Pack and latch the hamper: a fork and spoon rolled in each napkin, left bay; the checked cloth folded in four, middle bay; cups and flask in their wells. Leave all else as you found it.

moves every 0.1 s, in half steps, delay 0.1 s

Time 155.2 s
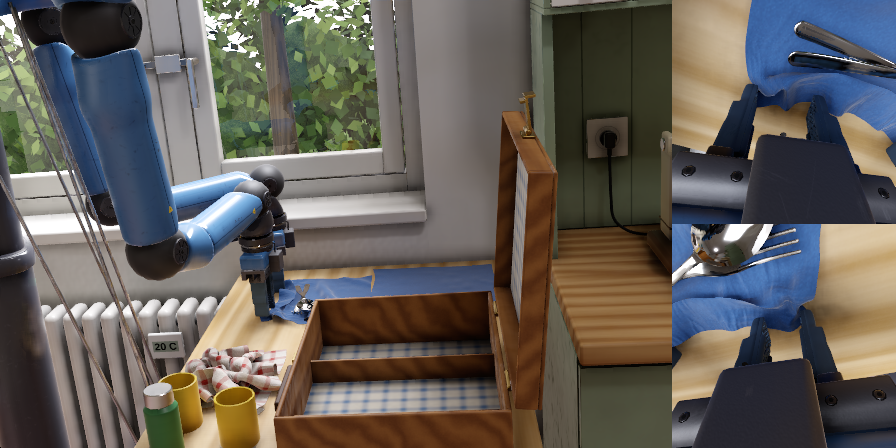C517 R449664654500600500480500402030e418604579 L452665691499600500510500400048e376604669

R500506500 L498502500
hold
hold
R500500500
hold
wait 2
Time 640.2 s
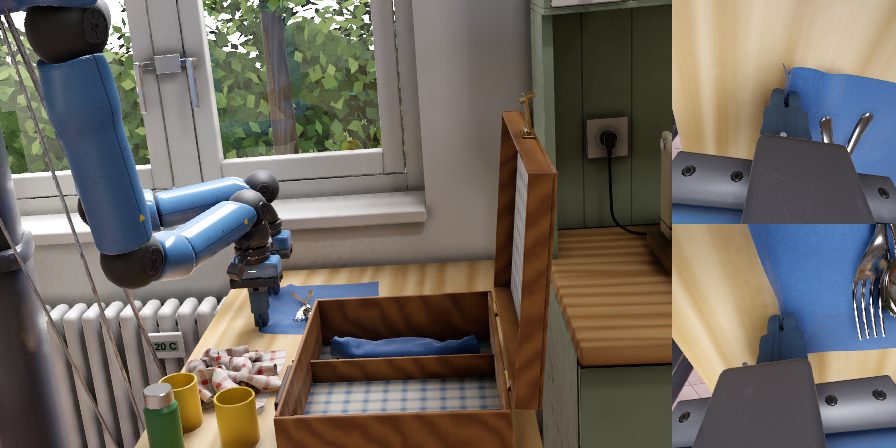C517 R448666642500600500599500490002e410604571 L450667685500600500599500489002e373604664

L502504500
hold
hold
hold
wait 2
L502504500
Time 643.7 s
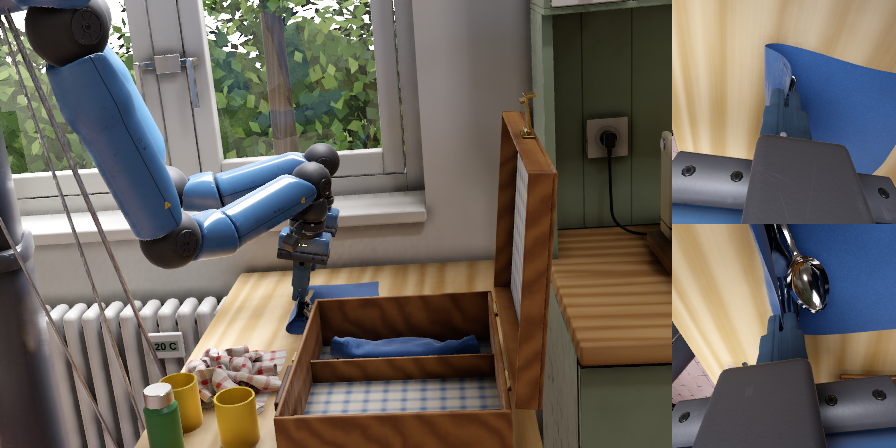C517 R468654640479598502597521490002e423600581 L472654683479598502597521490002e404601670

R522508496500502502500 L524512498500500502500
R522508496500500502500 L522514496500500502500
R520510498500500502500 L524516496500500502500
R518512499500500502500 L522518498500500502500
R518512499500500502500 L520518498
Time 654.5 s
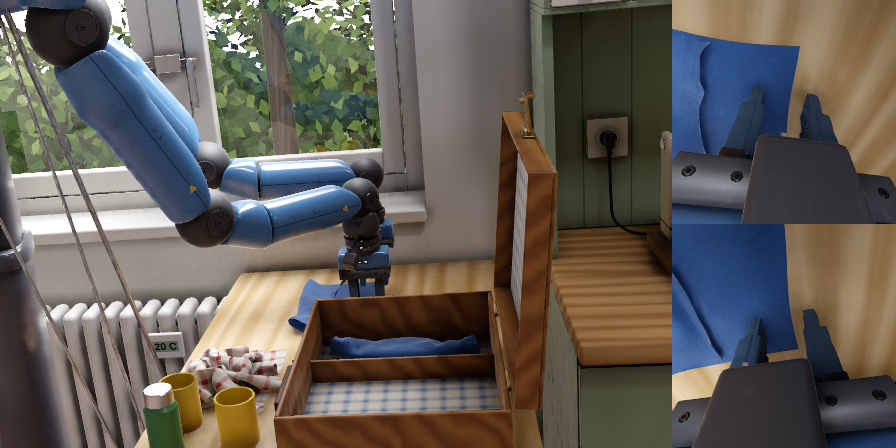C517 R500664635500600500599500490036e437594587 L504664677500600500599500490036e426591670

R500510500500502500500 L502508500
hold
L500500500
hold
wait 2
R500502500 L500502500
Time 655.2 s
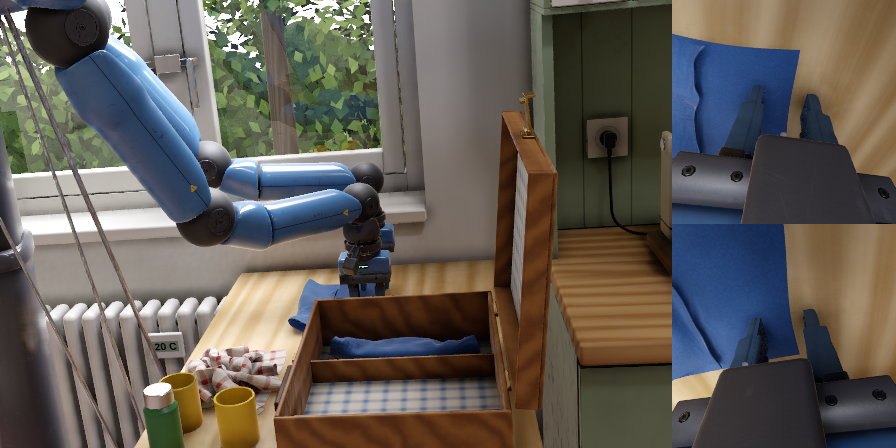C517 R500666635500600500599500489036e438594587 L505666678500600500599500490036e427590670

R500504500 L500504500
R500504500 L500504498
hold
R500502500 L500502500
R500504500 L500504500
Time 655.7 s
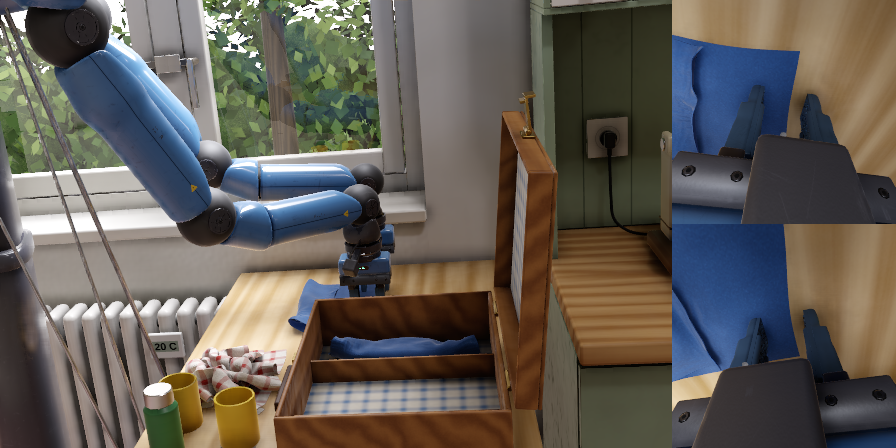C517 R500667635500600500599500489036e438594587 L505667677500600500599500490036e427590670

hold
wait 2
R500504500500500500497 L498504500500500500497
R498504500
R496504500 L496504500
R494504500 L494504500
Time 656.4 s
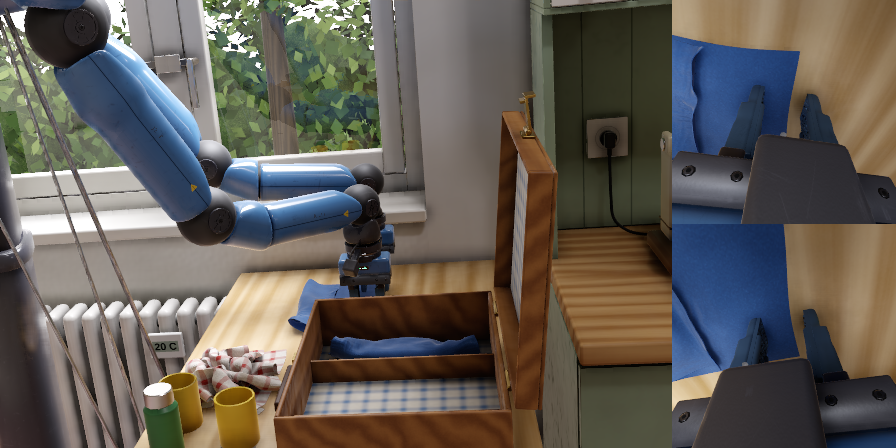C517 R500667635500600500599500489036e438594587 L505667677500600500599500490036e427590670

R496504500500500500497 L494504500500500500497
R496504500 L494504500
R496504498500500498497 L496504500500500500497
R494504499 L494504500
R494504500500500500497 L496504500500500500497
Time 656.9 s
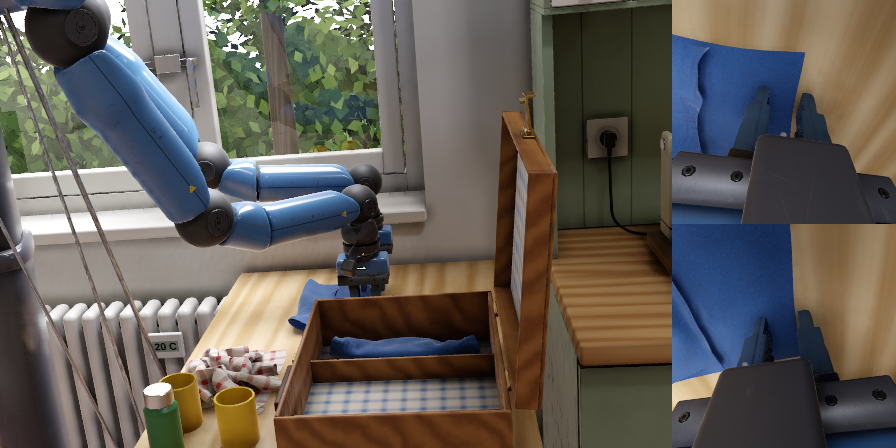C517 R499667635500600500599500489027e437594587 L504667677500600500599500490028e426591670

R494506500 L494504502
R496506500498500500497 L496504502500500500497
R496506498 L494506500
R496506498500500500497 L496506500500500500497
R494506499 L494506500
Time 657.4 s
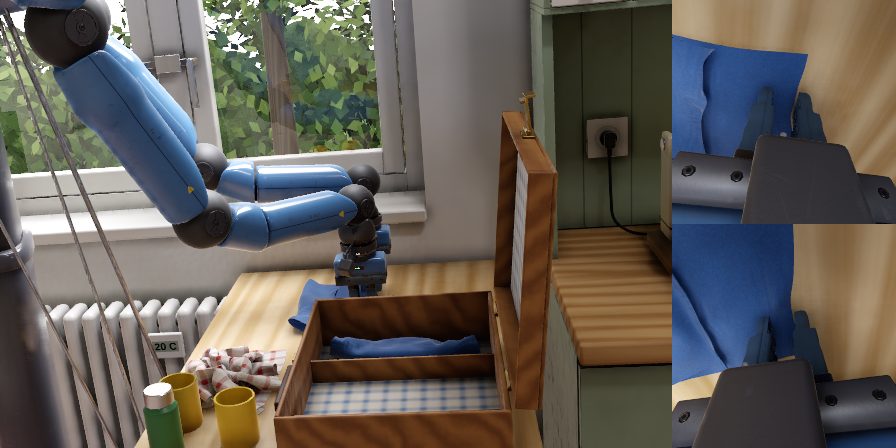C517 R498667635500600500599500489020e436594587 L503667678500600500599500490021e425591670

R494508499500500500497 L494506500500500500497
R494508499 L494508500
R494506499500500502497 L496508502500500500497
L494506502
R496508500498500500497 L494506500500500500497
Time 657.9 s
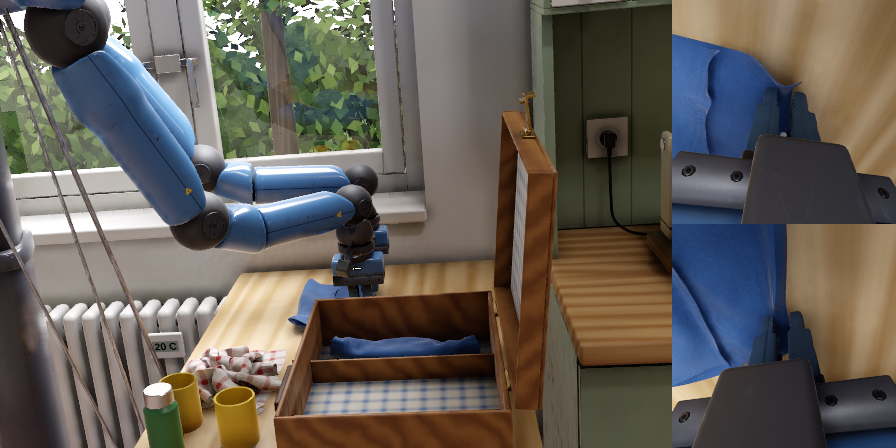C517 R497667635500600500599500490012e436595586 L502667678501600500599499490013e424592670

hold
R498506498500500500497 L498506500500500500497
hold
R500506498500500500497 L500506502500500502497
hold
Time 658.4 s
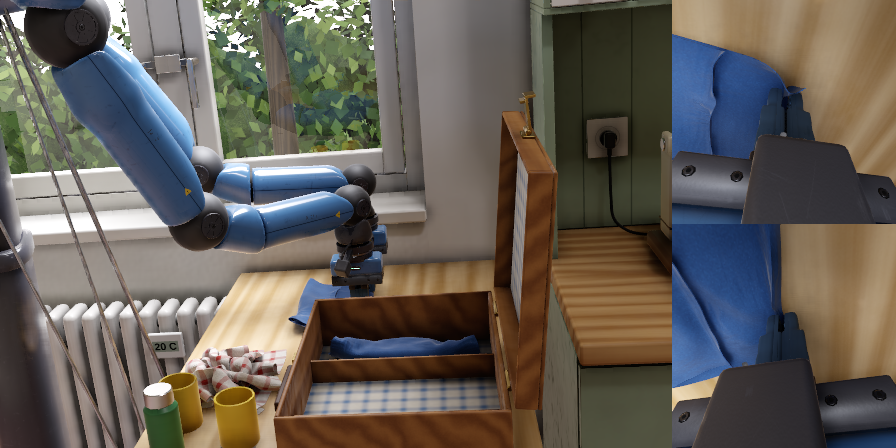C517 R497667635500600500599500490003e435595586 L501667678501600500599499490006e423593670

L500506502500500500500
R500508498
hold
R500508498498500502508
hold
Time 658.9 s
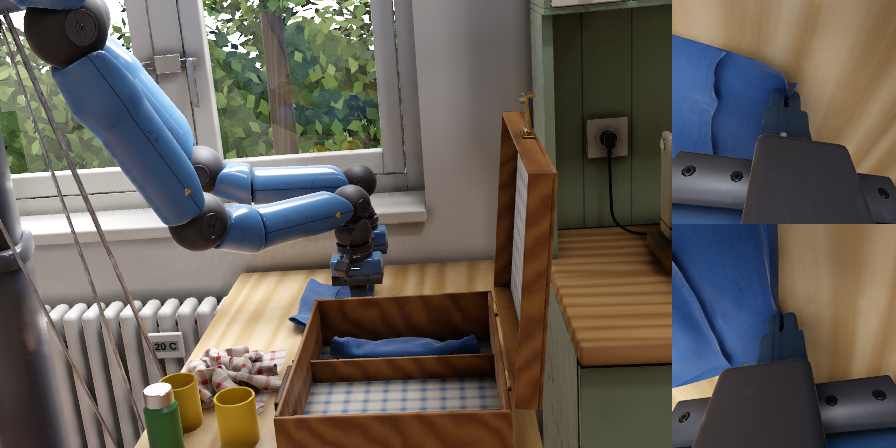C517 R497667635501600501599499490002e435595586 L501667678501600500599499490002e423592670

hold
hold
hold
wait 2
R500508498500500500490
R498506498
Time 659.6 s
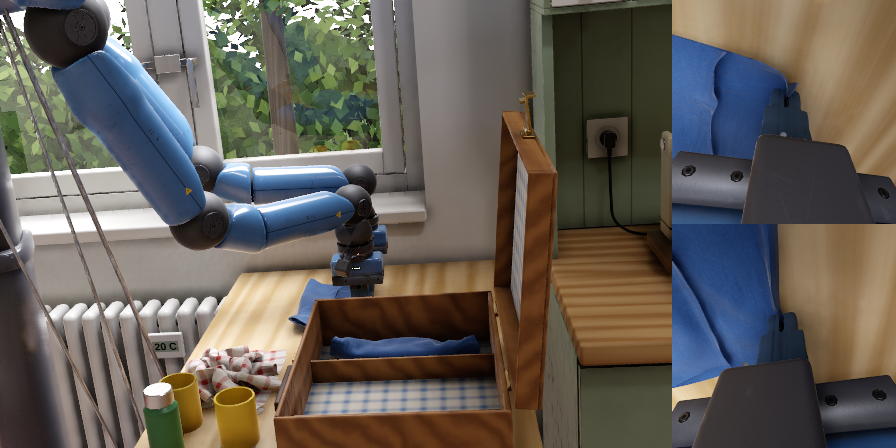C517 R497667635500600500599500490002e436595586 L501667678501600500599499490002e423592670

R498502498 L498500502
R496494496498502498500 L496494502
R492484499498502496500 L494482502500500496500
R488476499498500494500 L490474503
R488472499500500494500 L488470503501500494500
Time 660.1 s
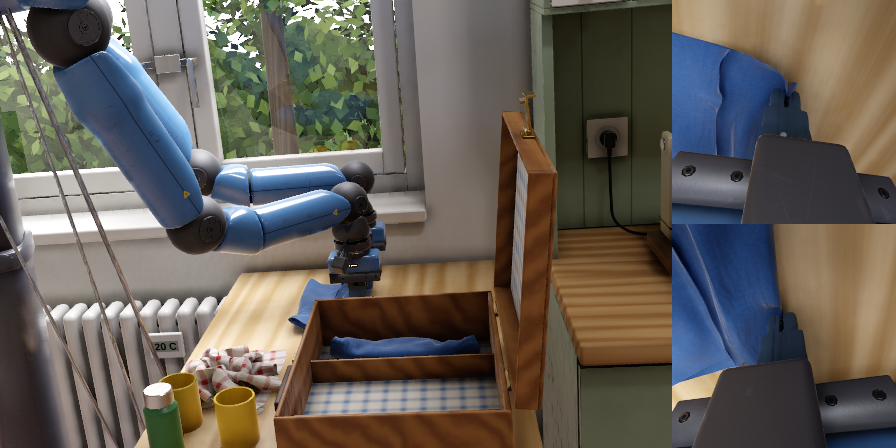C517 R496664635502600500599498489002e433596585 L500664678502600499599498490002e421594670

R488472499500500494500 L488470501501500494500
R488474501500500494500 L488472501500500494500
R488476501500500496500 L488474503500500494500
R486478501498500496500 L484478503500500494500
R484480501498500494500 L482480501500500494500
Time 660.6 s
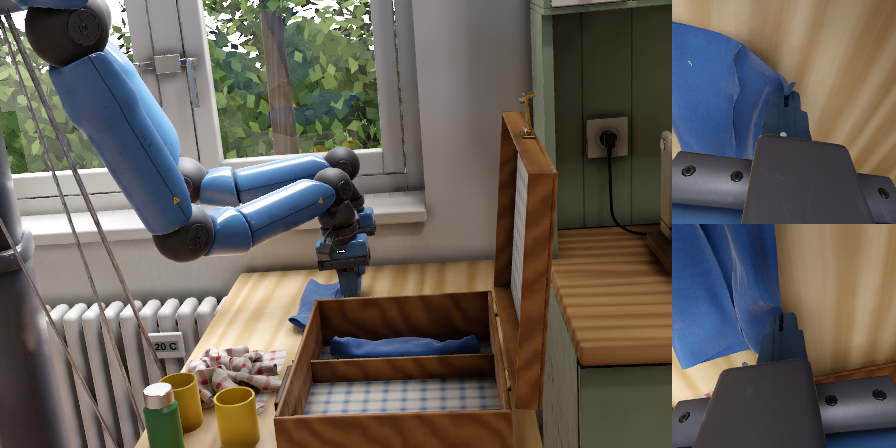C517 R492657635507600499599493489002e429598583 L497656678508600499599492490002e414597670

R480480502500500494500 L478480502500500496500
R476482502500500496500 L476480504500500496500
R476484502500500496500 L474484504500500496500
R476486502500500496500 L474486502500500496500
R476488502500500496500 L474488502500500496500
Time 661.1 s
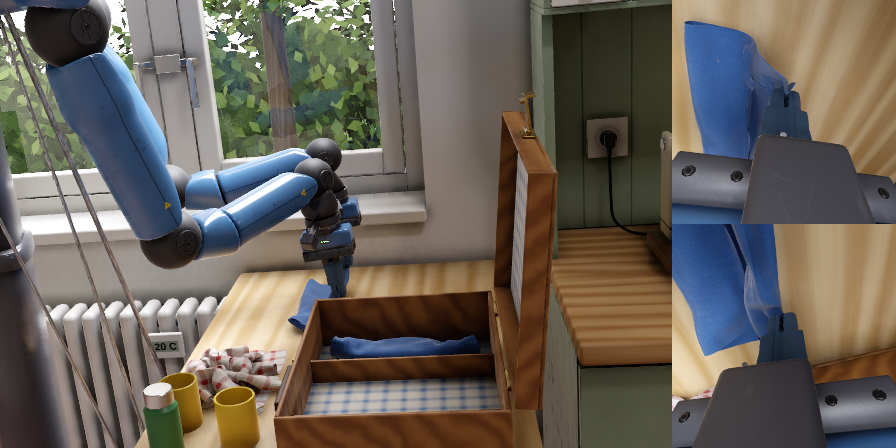C517 R487652636512599499599488489002e424600581 L491651679512599499599488490002e405600669

R474490502500500496500 L474490504500500496500
R472494502498500496500 L472494504500500496500
R474496502498500496500 L470496502
R472498502500500496500 L470500502500500496500
R472502500 L472502502
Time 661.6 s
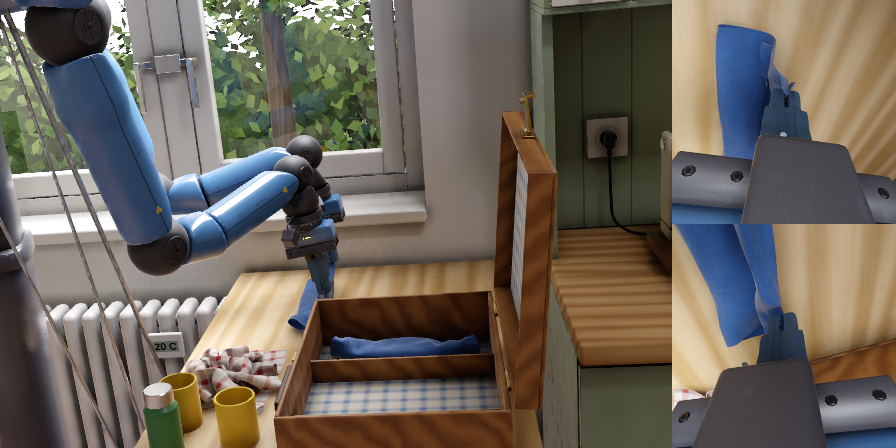C517 R480650637516599498598484489002e419602578 L483649680516599498598484490002e397603669

R472502502500500496500 L470504502502500496500
R474504502 L470504504
R474504502500500498500 L470506504500500498500
R474504502500500496500 L472508504500500498500
R474506502 L472508502500500496500
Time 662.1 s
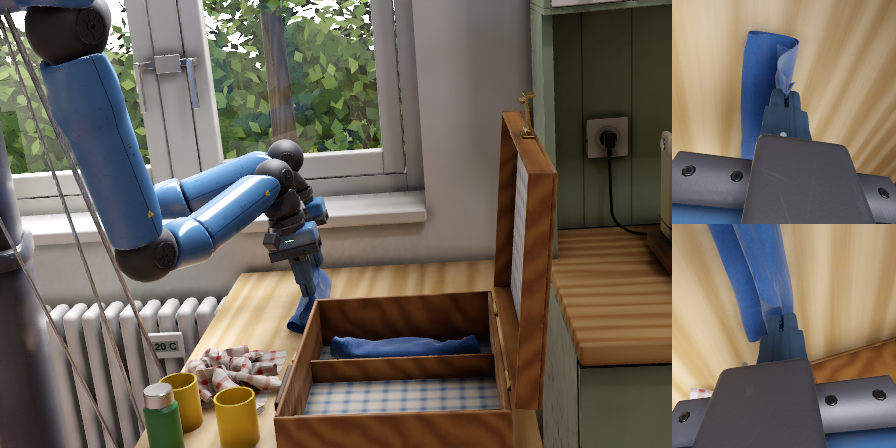C517 R472651638519598498598481489002e415603575 L475651681519598498598481490002e387604667

R474508502500500498500 L472508502500500496500
R476510502500500496500 L474512504500500496500
R478512502 L474516504500500496500
R480514502500500496500 L476518502
R482516501 L478520502500500498500
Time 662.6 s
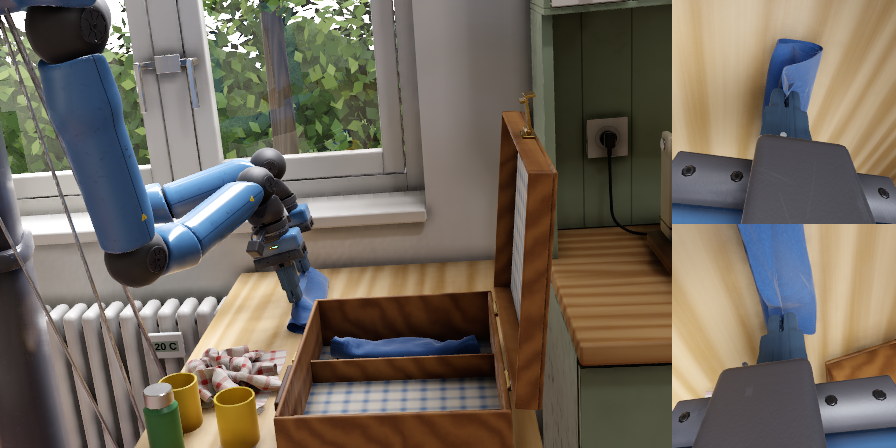C517 R466654639522597498597478489002e411603572 L468654682522597497597478490002e378604666

R482516501500500498500 L480522504
R482518500 L482522503502500498500
R484520499 L482524501
R486518501 L484524501
R488514501 L490518503
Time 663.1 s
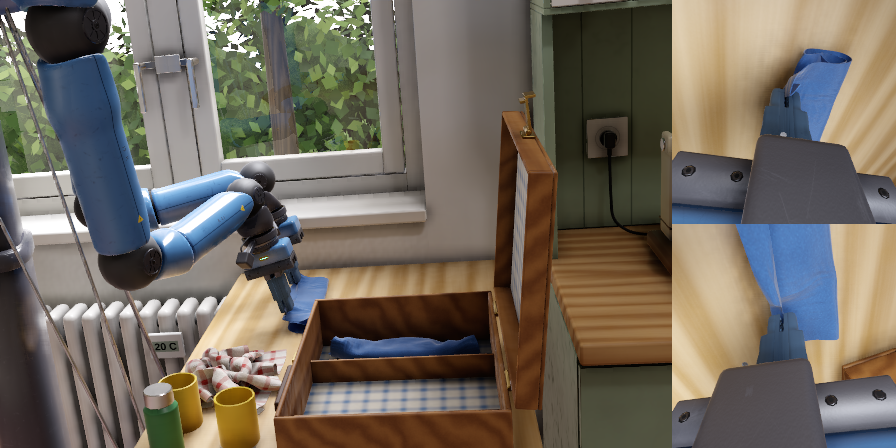C517 R461659639524597498597476489002e409604570 L462661682524597498597476490002e371604664

R492508501 L492514501
R498504500
hold
hold
hold
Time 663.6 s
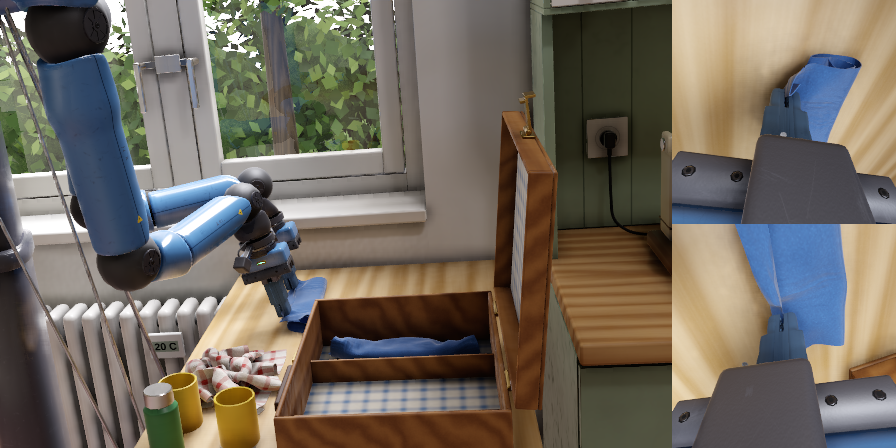C517 R460660639524597498597476489002e409604570 L461663682524597498597476490002e370604663

R496500498498500502500 L498500502500500502500
R492502499498498504500 L494500502500500506500
R488506501501498508500 L490502501501500508500
R486508501501500510500 L488506501501500510500
R488510501501500510500 L488506501501500510500
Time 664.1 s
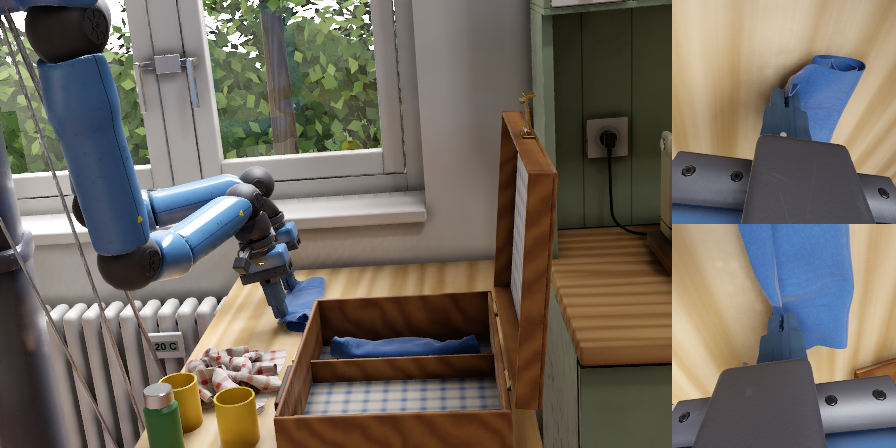C517 R458661639519598498598481490002e409604570 L460663682519598498598481490002e371604664

R492510499501500508500 L492506501501500508500
R496510498 L496506500
R498506500500500502500 L498504500500500502500
R498504500
hold
